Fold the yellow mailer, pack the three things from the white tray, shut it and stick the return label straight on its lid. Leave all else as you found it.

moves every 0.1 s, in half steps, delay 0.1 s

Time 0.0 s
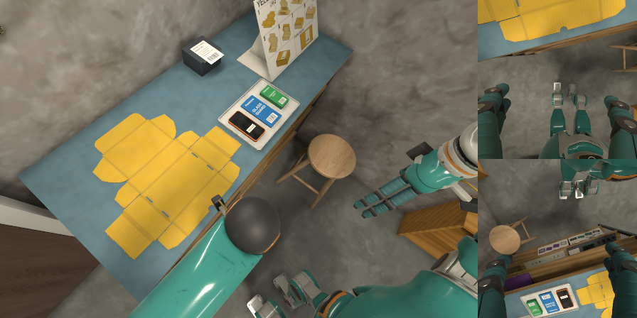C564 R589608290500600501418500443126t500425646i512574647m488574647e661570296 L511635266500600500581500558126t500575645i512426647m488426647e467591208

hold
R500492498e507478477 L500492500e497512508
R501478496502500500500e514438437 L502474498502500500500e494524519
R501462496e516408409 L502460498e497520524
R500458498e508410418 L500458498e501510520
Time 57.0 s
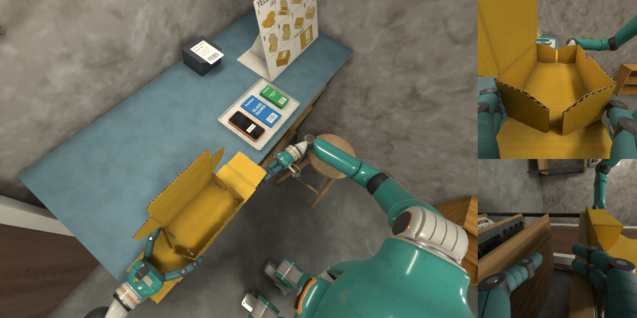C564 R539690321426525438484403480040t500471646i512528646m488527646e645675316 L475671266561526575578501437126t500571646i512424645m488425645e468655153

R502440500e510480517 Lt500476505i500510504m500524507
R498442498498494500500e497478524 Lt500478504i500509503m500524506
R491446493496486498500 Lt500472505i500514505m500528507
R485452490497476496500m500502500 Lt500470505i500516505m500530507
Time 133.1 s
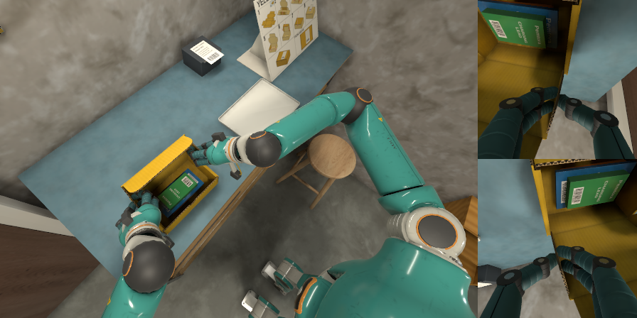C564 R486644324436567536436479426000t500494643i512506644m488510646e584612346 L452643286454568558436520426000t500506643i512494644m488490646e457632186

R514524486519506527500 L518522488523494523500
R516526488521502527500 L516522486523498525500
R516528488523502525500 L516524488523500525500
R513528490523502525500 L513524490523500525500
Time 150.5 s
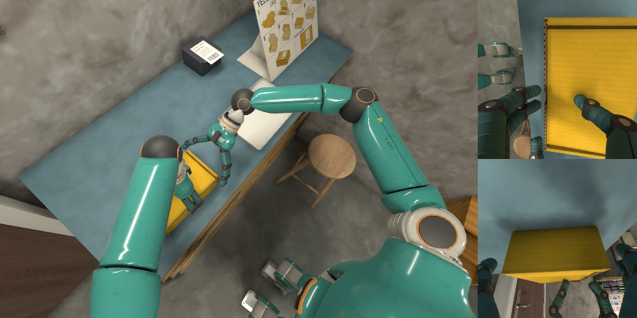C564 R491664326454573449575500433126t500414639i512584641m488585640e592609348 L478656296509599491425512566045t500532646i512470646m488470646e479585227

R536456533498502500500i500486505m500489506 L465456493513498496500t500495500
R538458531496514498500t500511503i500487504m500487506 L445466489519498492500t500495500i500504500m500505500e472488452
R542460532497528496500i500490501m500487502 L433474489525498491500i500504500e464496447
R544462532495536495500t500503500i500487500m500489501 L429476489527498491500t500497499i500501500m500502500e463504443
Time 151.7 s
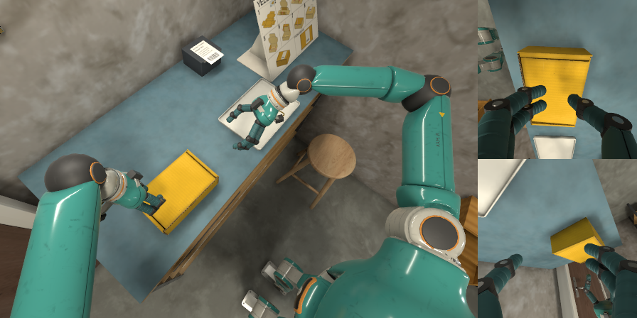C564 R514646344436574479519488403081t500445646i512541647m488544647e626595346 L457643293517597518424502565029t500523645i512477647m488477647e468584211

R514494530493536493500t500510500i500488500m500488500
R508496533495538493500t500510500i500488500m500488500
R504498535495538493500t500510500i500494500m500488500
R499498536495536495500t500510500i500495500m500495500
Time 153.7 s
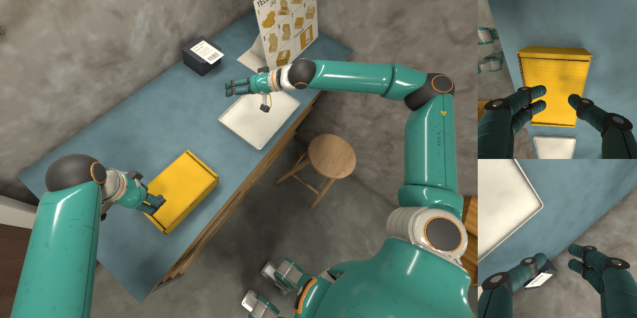C564 R510644383429564530430441460029t500476645i512523647m488523646e623595346 L458644293517597518424502565030t500524645i512477647m488477646e468584211

R491502535485526524500
R491502535485526524500
R491502535485526524500
R491502537485526524500
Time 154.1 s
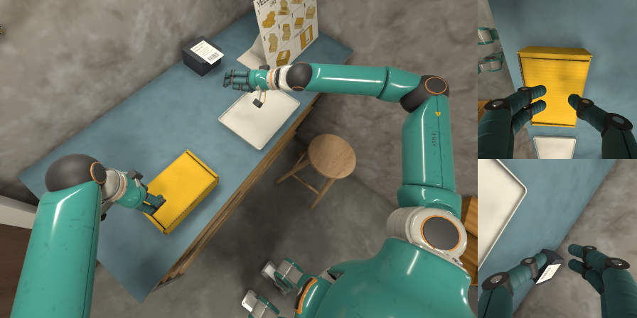C564 R508645391425555537436425481030t500476645i512523647m488523646e622598347 L458643293517597518424502565030t500524645i512477647m488477646e468584211

R491502535485526522500
R493502535485526522500
R491502535485526524500
R491502537485526524500
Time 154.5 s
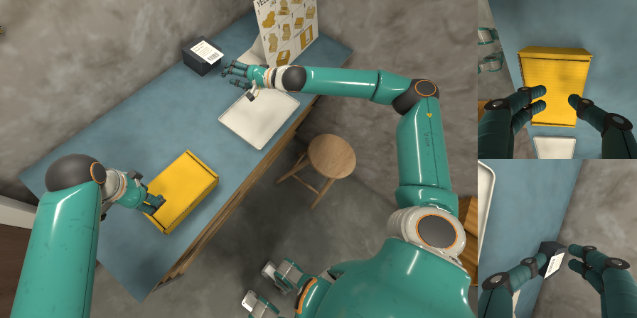C564 R506645399424546546449414501030t500476645i512523647m488523646e620603348 L458643293517597518424501565030t500524645i512477647m488477646e468584211

R491502535485526522500
R491500535485526522500
R492500533487524523500
R495502520492516515500
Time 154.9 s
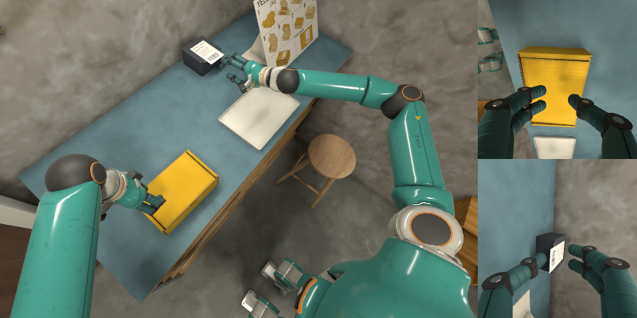C564 R504645407427539556466408520030t500476645i512523647m488523646e617610349 L458643293517597518424501565030t500524645i512477647m488477646e468584211

hold
R500498500
hold
hold
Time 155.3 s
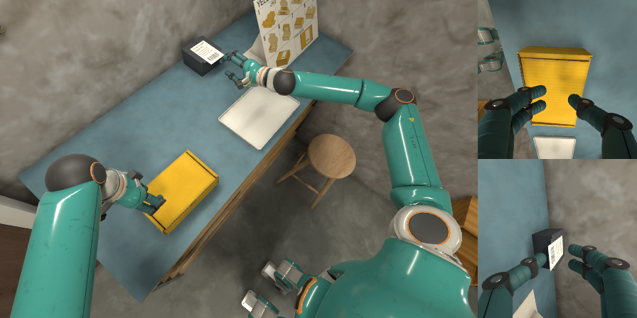C564 R504645408428537558472407523030t500476645i512523647m488523646e616611350 L458643293517597518424502565030t500524645i512477647m488477646e468584211

L500502498 B500499500
L499500492 B501497500
L498500488 B503494500
L496500485 B504492500
L494500481 B505490500
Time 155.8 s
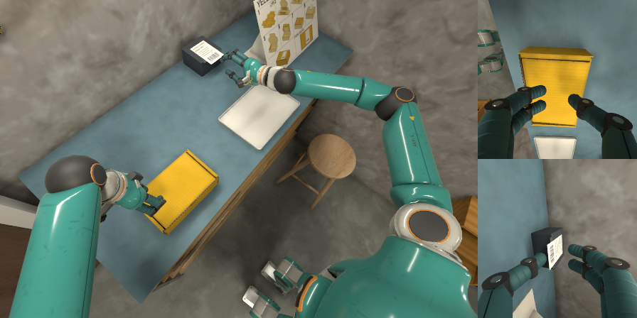C564 R505645411428537558472407523030t500476645i512523647m488523646e617611352 L458644293517597518424501565030t500524645i512477647m488477646e468583211

L495500475 B505488500
L493500473 B506487500
L493500473 B506487500
L493500473 B506487499
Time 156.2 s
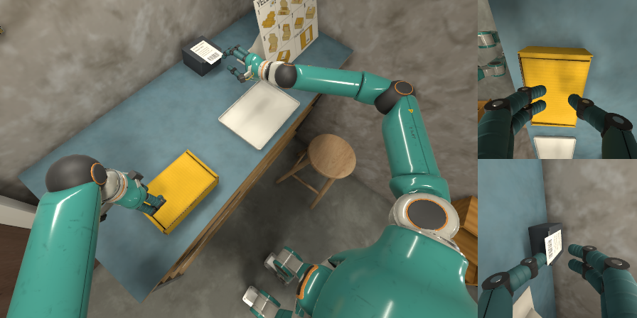C564 R506645417428537558472407523030t500476645i512523647m488523646e618611358 L458644293517597518424501565030t500524645i512477647m488477646e467583211

L494500471 B506487499
L493500473 B506487500
L493500477 B505488500
L495500479 B505489500
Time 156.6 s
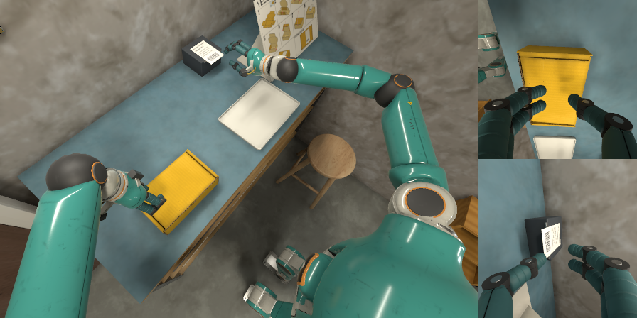C564 R508645423428537558472407523030t500476645i512523647m488523646e620611364 L458644294517597518424501565030t500524645i512477647m488477646e467582211

L496500481 B504491500
R500500500 L496500485e502490488 B503494500
L497500490e501494494 B502496500
Le500498498
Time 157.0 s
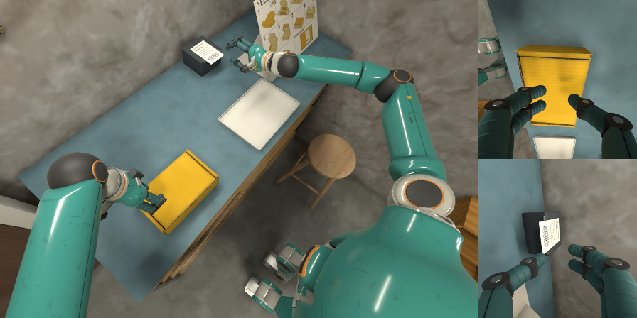C564 R509645426428537558472407523030t500476645i512523647m488523646e621611367 L458643294517597518424501565030t500524645i512477647m488477646e468581211

hold
hold
R485520508t500501500i500499500
R469540518t500505499i500496499m500497500 L500502500
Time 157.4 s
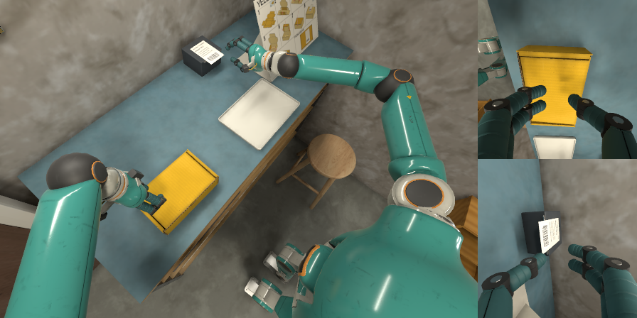C564 R508646427428537558472407523029t500476645i512523647m488523646e619613367 L458643293517597518424501565030t500524645i512477647m488477646e468581211

R463550521t500502500i500498500m500499500
R465544520500502498500t500505499i500496499m500496499
R469538518t500499500i500500501m500500501
R469530518500500500500t500504499i500497499m500497499
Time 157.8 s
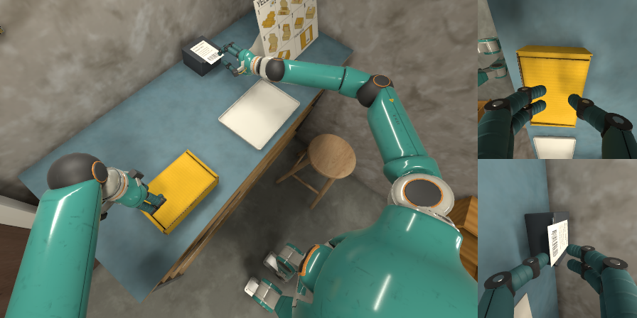C564 R500656431428538559471407524023t500480645i512520646m488520646e609619367 L458644294517597518424501565030t500524645i512477647m488477646e467581211

R473524521t500501501i500498501m500498501
R478518517t500503499i500497499m500498499
R487510510t500507498i500494499m500495499
Rt500499500i500500501m500499500
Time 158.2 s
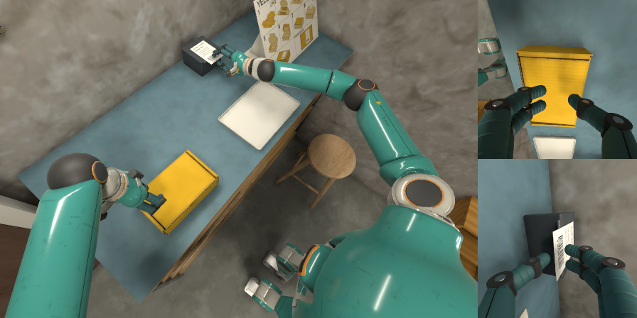C564 R495660435428538559471407524017t500483644i512517646m488518646e602622366 L458644294517597518424501565030t500524645i512477647m488477646e467581211

Ri500501501
Rt500500502i500498501m500499501
Ri500495500m500496501
Rt500504501i500494500
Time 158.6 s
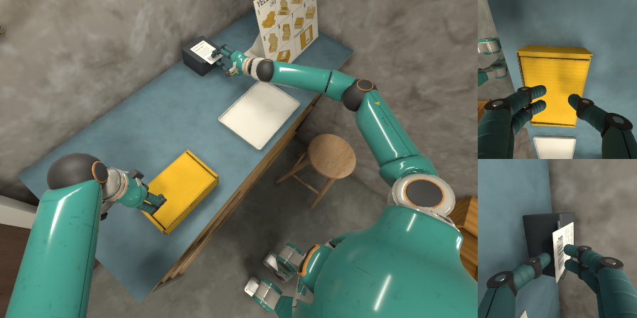C564 R495660435428537559471407524015t500483645i512515647m488516647e602622366 L458644294517597518424501565030t500524645i512477647m488477646e467581211

Rt500505500i500494500m500495500
Rt500505500i500494500m500494500
Rt500506500i500494500m500494500
Rt500505500i500494500m500495500
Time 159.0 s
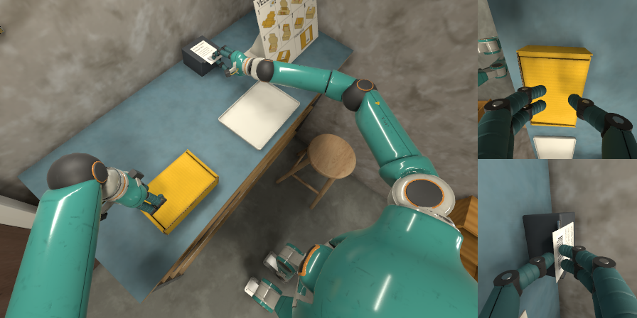C564 R495660435428537559471407524003t500489646i512508647m488510647e602622366 L458644294517597518424501565030t500524645i512477647m488477646e467581211

Rt500505500m500494500
Rt500503499i500497499m500498499
Rt500507496i500493496m500495497
Rt500512493i500489494m500492495
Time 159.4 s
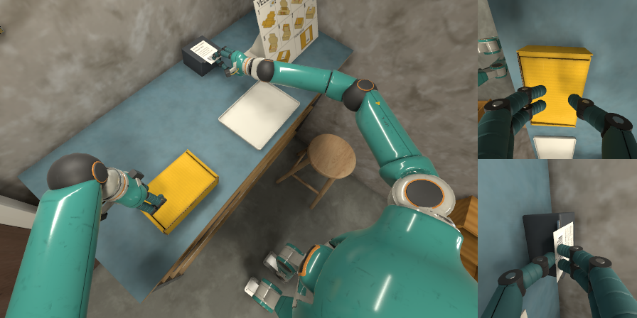C564 R495660435428537559471407524000t500491646i512507648m488507647e602622366 L458644294517597518424501565030t500524645i512477647m488477646e467581211

Rt500513493m500491495
Ri500489495m500491496
hold
R502500498t500511495
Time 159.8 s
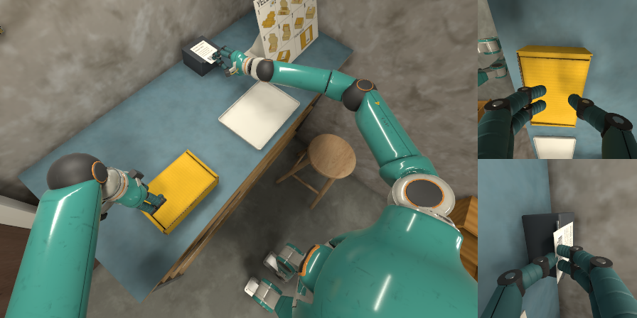C564 R495660435428537559471407524000t500492645i512506647m488507646e602622366 L458644294517597518424501565030t500524645i512477647m488477646e467581211

R502488498i500489495
R507472495
R513454490
R518442482
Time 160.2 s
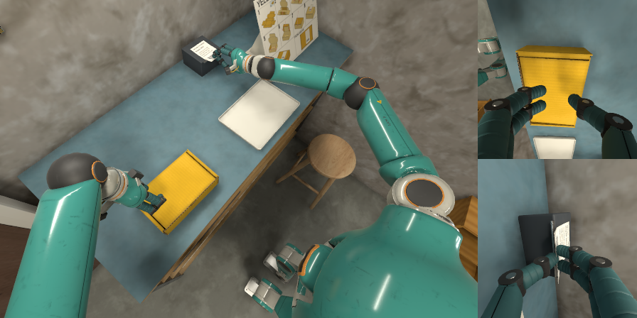C564 R496655434428538559471407524000t500493645i512505646m488506646e605619367 L458644294517597518424502565030t500524645i512477647m488477646e467581211

R518436470e534458504
R516446452500500500500e538464503
R511464427502500502500e542482501
R508486406502502502500
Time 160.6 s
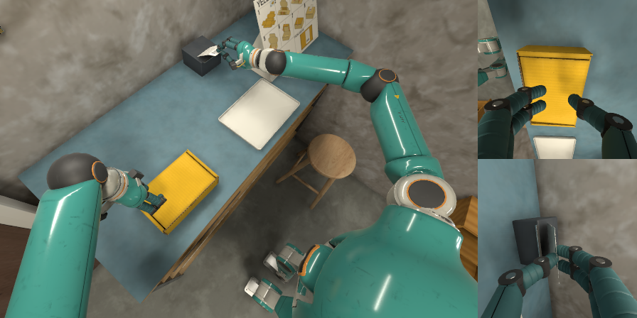C564 R500643423428536559472407523000t500493645i512505646m488506646e613612367 L458644294517597518424502565030t500524645i512477647m488477646e467581211

R503494396504502502500
R500496393503500504500
R500500393501500504500
R501500397502502502500e494506499
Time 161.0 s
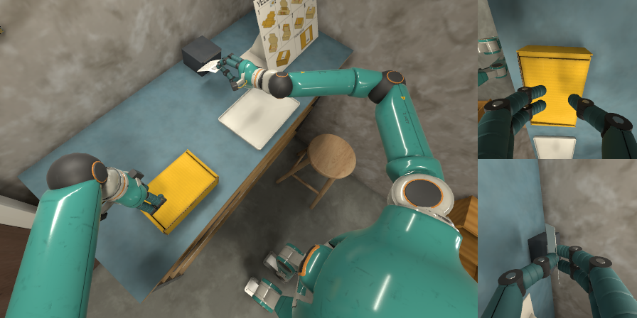C564 R500642400428533561475406522000t500493645i512505646m488506646e617614367 L458644294517597518424502565030t500524645i512477647m488477646e467581211

R501502393504502502500e484508500
R500502393504502502500e476514501
R500504393502500502500e466520500
R499496395503500504500e456520496
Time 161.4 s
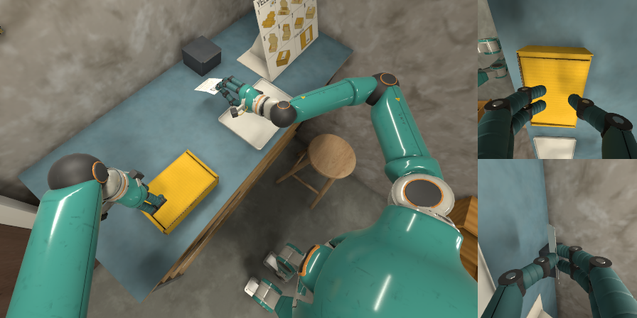C564 R500642376428530562477405520000t500493645i512505646m488506646e612617367 L458644294517597518424502565030t500524645i512477647m488477646e467581211

R501502393504502502500e446526495
R500502391504502502500e435530492
R499502395504502502500e427532487
R499500395501502504500e418532479
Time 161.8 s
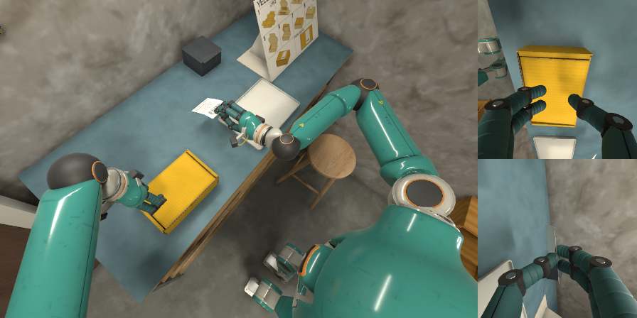C564 R501642353428527564480404517000t500493645i512505646m488506646e599623366 L458644294517597518424502565030t500524645i512477647m488477646e468581211

R500500393501502504500e409534472
R499502395504502502500e402534461
R489500396e395530450
R480500403502502502500e398524443 L500498500
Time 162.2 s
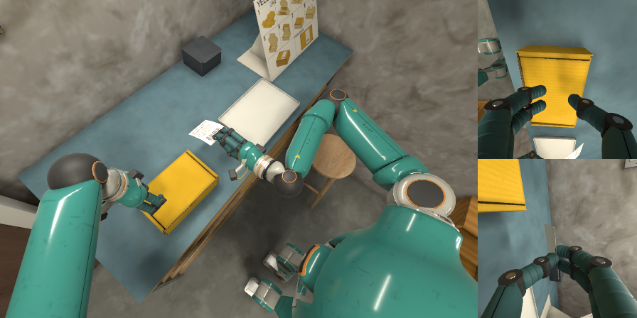C564 R500642330427524564482403516000t500493645i512505646m488506646e578630358 L458644294517597518424501565030t500524645i512477647m488477646e467581211

R475502426502500502500e426536446
R474500448e463598441
R477502463e482626433
R472504464500502500500e478594433
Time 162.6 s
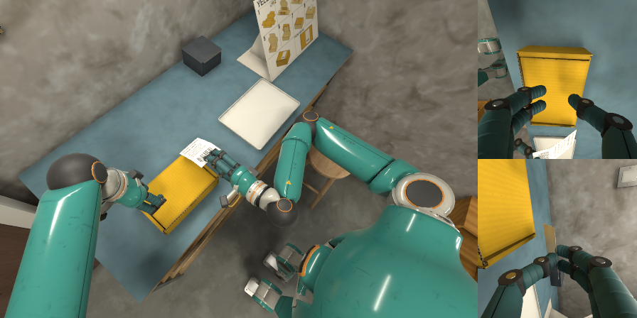C564 R494642317427523565483403516000t500493645i512505646m488506646e567648345 L458644294517597518424502565030t500524645i512477647m488477646e467581211

R460502451e462552431
R448504437502500500500e453528427
R444504432e448506433
R451502441
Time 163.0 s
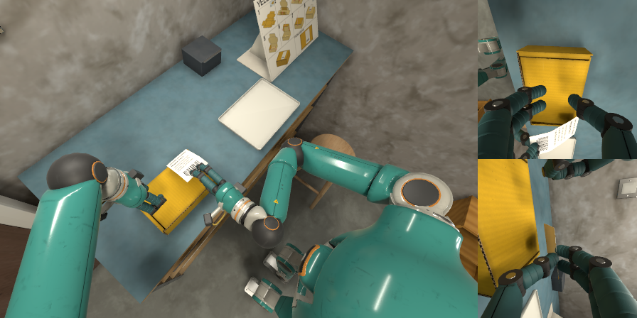C564 R484643304428523566483403515000t500493645i512505646m488506646e557654329 L458644294517597518424501565030t500524645i512477647m488477646e468581211

R474502468
R491500491
hold
hold
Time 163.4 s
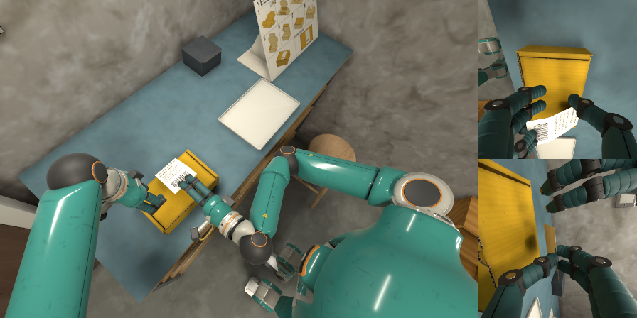C564 R480643300428522566483403515000t500493645i512505646m488506646e554654325 L458644294517597518424502565030t500524645i512477647m488477646e467581211

hold
R500508500
R500518500
R500520502
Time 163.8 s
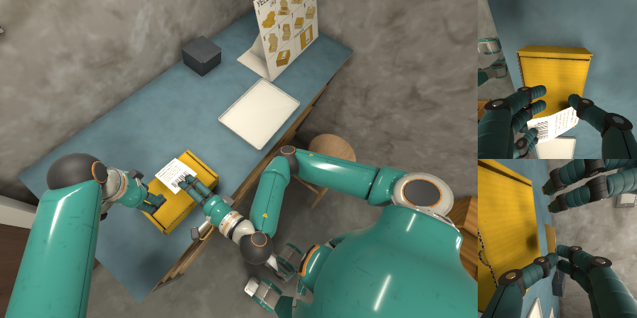C564 R480645300428523565483403515000t500493645i512505646m488506646e555655325 L458644294517597518424501565030t500524645i512477647m488477646e467581211

R500520500
R502524498
R502528496e513524494 L501500504t500496500i500504500m500504500
R504528497e518534486 L506500531499500506500i500505500m500505500
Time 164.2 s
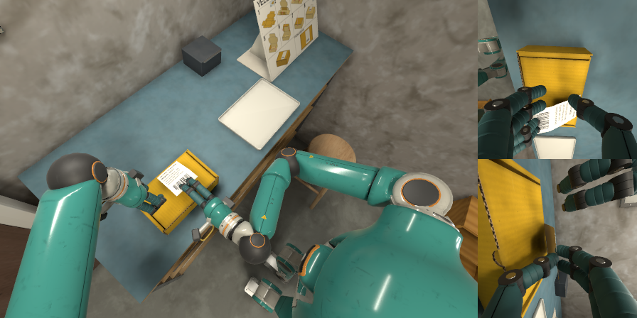C564 R481650300428522565483403515000t500493645i512505646m488506646e557659325 L458644294517597518424501565029t500523645i512477646m488477646e468581212

R504526497e520540484 L510502562498500512500t500495500
R502516500e513526490 L513502574500500514500t500495500i500505500m500505500
Rt500508496i500493497m500493497 L513504574500498512500t500496500i500505500m500505500
Rt500503499i500498499m500498499 L513508568500498512500t500498500i500502500m500501500
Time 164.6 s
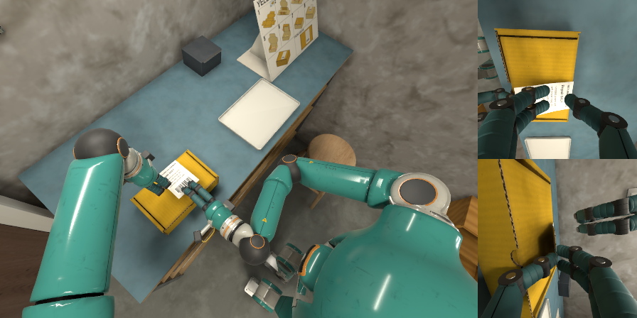C564 R481654300428523565483403515000t500493645i512505646m488506646e559664323 L460644309509598518424495565017t500517645i512483647m488483647e472581226

Rt500499500i500501500m500501500 L513522558501500510500t500493497i500505498m500505498
Rt500498500i500502500m500502500 L509534537501500506500t500498499i500502499m500502499
Rt500496500i500503500m500503500 L508542519t500494498i500505499m500505499e503516521
Rt500495500i500504500m500505500 L505540509t500493497i500506498m500506498e503510510
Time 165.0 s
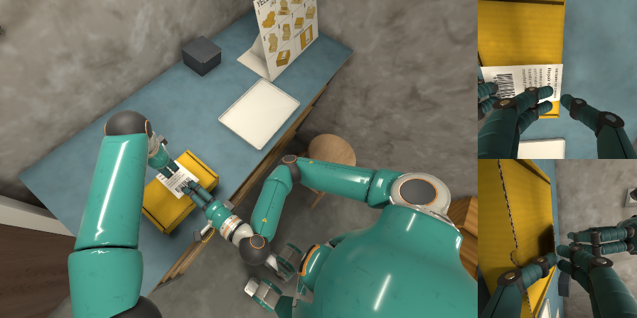C564 R481654299428523565483403515000t500491645i512507646m488508646e559664322 L462651317504598517424492565009t500513644i512487645m488487645e475585234

Rt500491500i500509500m500507500 L503536504i500506498m500506498
Rt500491500 L502530500t500505503i500497502m500497502
Rt500491501m500505501 L500520500
Rt500493501 L500512500i500495502
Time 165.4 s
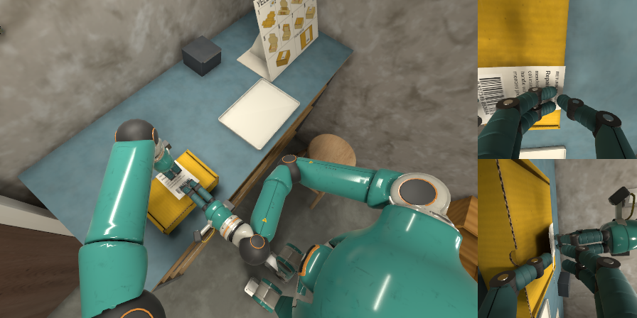C564 R481653299428522565483403515014t500483644i512515646m488514646e559664323 L463657318504598518424491565007t500512645i512488646m488488646e475588235

Rt500494501 Lt500503501
Rt500495501 Li500497501
hold
Rt500496502 L500504500i500496502
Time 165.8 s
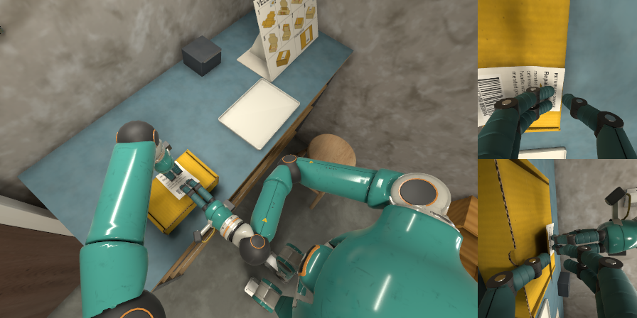C564 R481653299428523565483403515017t500482645i512516647m488516647e559664323 L463657318504598518424491565011t500515646i512488645m488486647e475588235

hold
Li500495502
R498504502t500497501i500496500m500496500e507510493
Rt500499500i500495500m500495500e509512493 Li500494503
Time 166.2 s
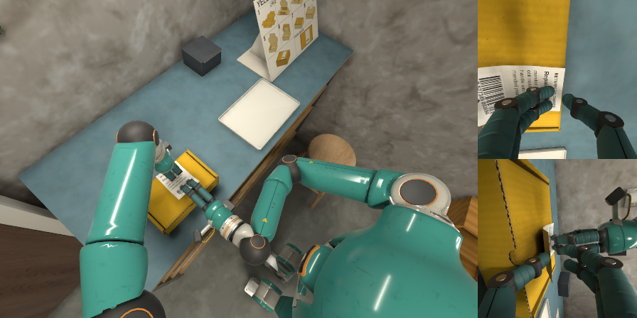C564 R481653299428523565483403515017t500481646i512516647m488515647e560665322 L463657318504598518424491565011t500515646i512488646m488486647e475588235

Rm500495500
Ri500495500m500495500
Rt500499500i500495500m500495500 Li500494503
Rt500499500i500495500m500495500 Li500493503
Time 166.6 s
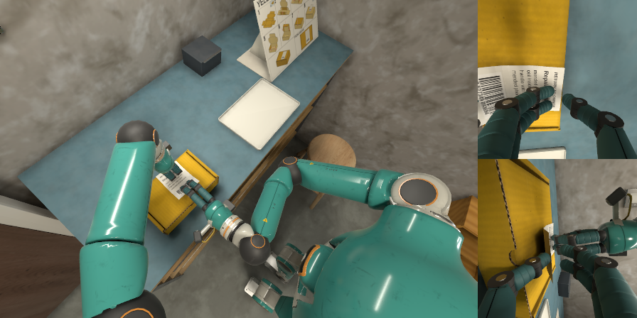C564 R481653299428523565483403515011t500482645i512510647m488509647e560665321 L463657318504598518424491565011t500515646i512488646m488486647e475588235

Ri500495500m500495500
Rt500502499i500499499m500499499
Rt500505498i500497498m500497498 Li500492503
Rt500510497i500495497m500494497
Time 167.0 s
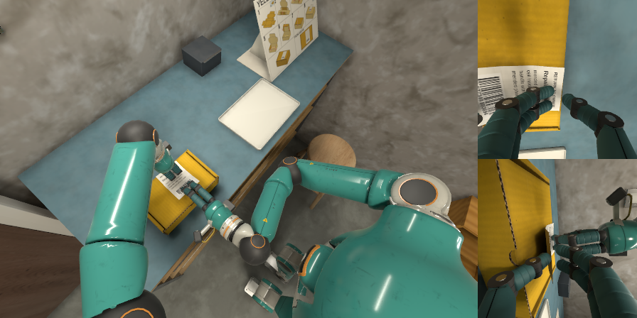C564 R481653299428523565483403515005t500484644i512506646m488505646e560665321 L463657318504598518424491565011t500515646i512488646m488486647e475587235

Rt500511496i500493497m500493497
Rm500494497 Li500491503
Rt500508497i500494498m500494497 Li500491502
Rt500508497
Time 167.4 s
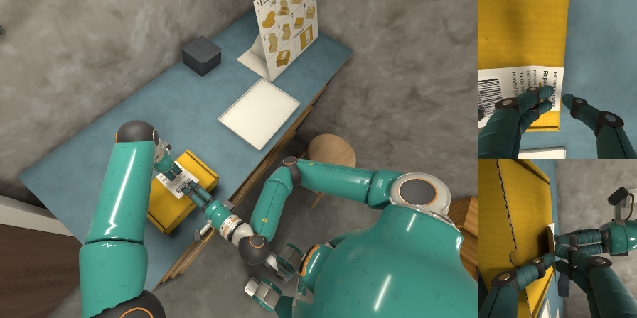C564 R481654300428523565483403515000t500488643i512503644m488502645e560666322 L463657318504598518424491565012t500515646i512487647m488486647e475587235

hold
Rt500508497m500493498
L502504498i500492503
Rt500508497i500494498 L502494498
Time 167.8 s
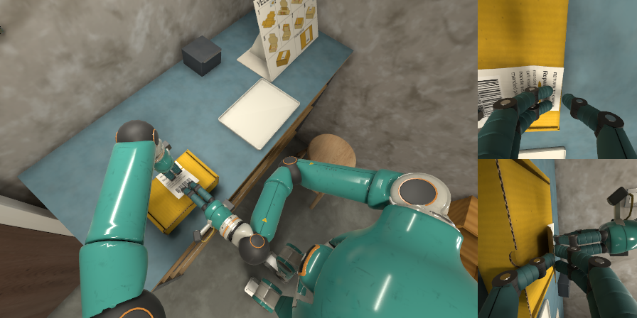C564 R481654300428522565483403515000t500489644i512502645m488502645e560666322 L463657318504598518424491565012t500515646i512486646m488486647e475587235

R502498500t500509497m500493497 L500480498
R502494500500496500500i500493497 L496460498i500497501
R504490501500492500500e512510504 L495448495i500505499
R506488501t500510496m500492497e511514495 L495454493i500507498
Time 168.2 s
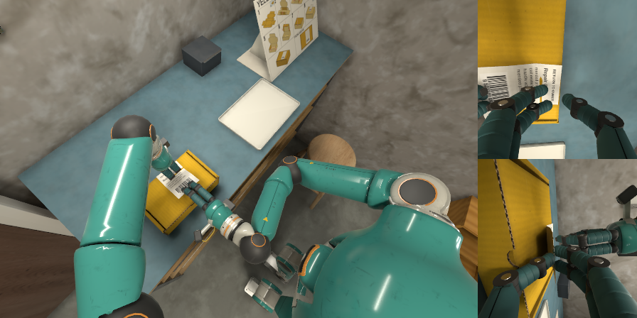C564 R481652300426523563483403515000t500489644i512502645m488502645e561666322 L462650317504598518424491565015t500515646i512480649m488486647e475585234

R504484499i500492497e503512490 L495468493
R502484496e500508488 L497482496
R502484498e500506488
R500488498 L500500500
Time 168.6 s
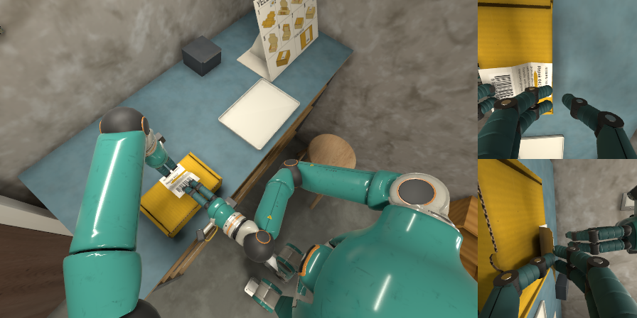C564 R482649299426523563482403515000t500489644i512502646m488501646e562668320 L462645316504598518424491565013t500515646i512485647m488486647e476583233

hold
R500500500
hold
R502502498 L502502500
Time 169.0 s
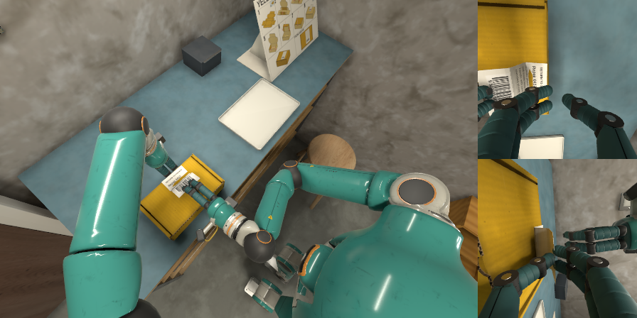C564 R482648299426523563483403515000t500489644i512502646m488501646e561668319 L462645316504598518424491565013t500515646i512485647m488486647e476583233

R505508495e505512491 L510516499
R509514489500502500500e508520481 L518534498
R514518486500504500500e509524477 L521542497
R512518485500504500500e509522477 L520538499500498500500
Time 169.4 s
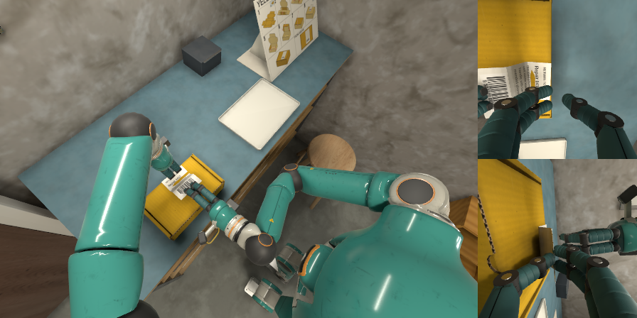C564 R484651297427523564483403515000t500489644i512502646m488501646e563672316 L465651316504598518424491565013t500515646i512485647m488486647e475584233

R507512491e508514485 L512530498
Rt500508497i500494497m500494497 L504522499
Rt500503499i500498499m500498499 L500520500
R500502500t500499500i500501500m500501500e505510491 L500520500
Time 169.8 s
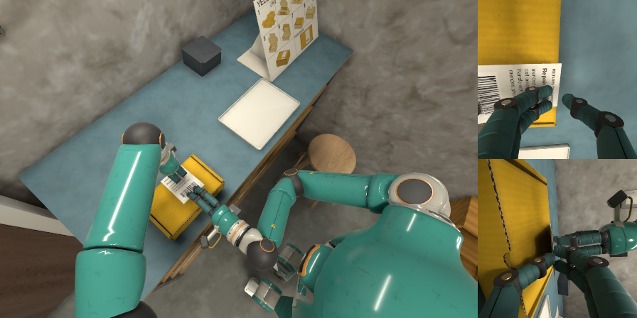C564 R485652296427523565483403515000t500488645i512502646m488502646e564674314 L467657316504598518424491564012t500515646i512486647m488486647e474586233

Rt500498500i500502500m500502500e505512489 L500512500
Rt500497500i500504500m500504500
Rt500496499i500505500m500505500
Rt500493500i500511501m500512501
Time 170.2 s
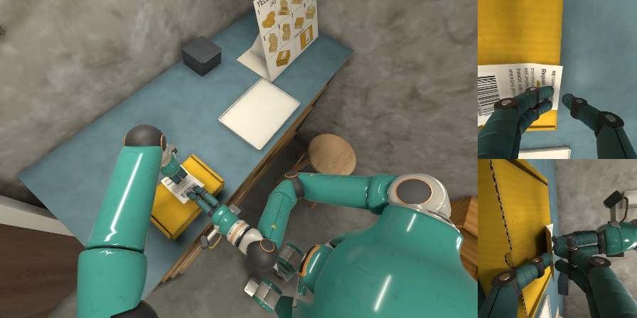C564 R485652296427523565483403515003t500484645i512505646m488505646e565675313 L467657316504598517424491564012t500515646i512487646m488486647e474586233

Rt500492500i500510501 Li500498501
Rt500493501i500508501
Rt500495500m500504500
Ri500502500m500502500 Li500497502
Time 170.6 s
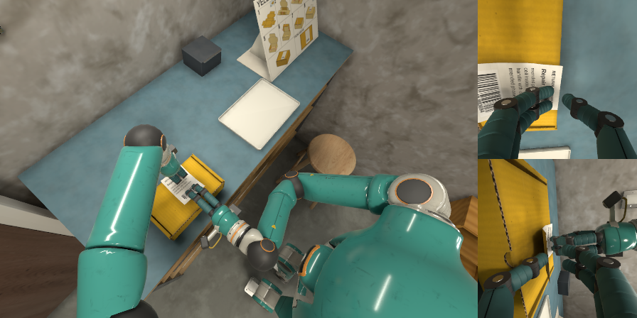C564 R485652296427523565483403515020t500478645i512515647m488515647e565675313 L467657316504598517424491564012t500515646i512487646m488486647e474586233

L500500500
Rt500497501 L502496498
L502490498i500496502e504486497
L502486498
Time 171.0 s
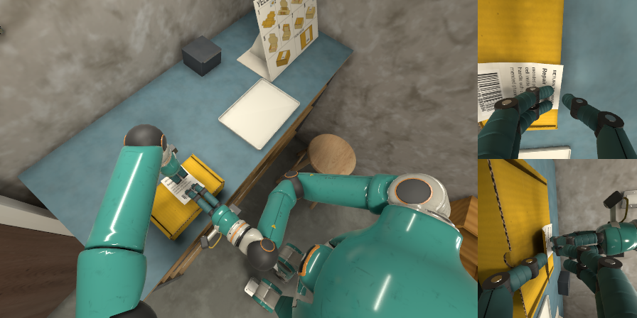C564 R485652296427523564483403515021t500477645i512516647m488516647e564675313 L467656315504598517424492564013t500515646i512485647m488486647e474585233

Rt500498501 Li500499500
Li500501499
Rt500499501 Li500502499
hold
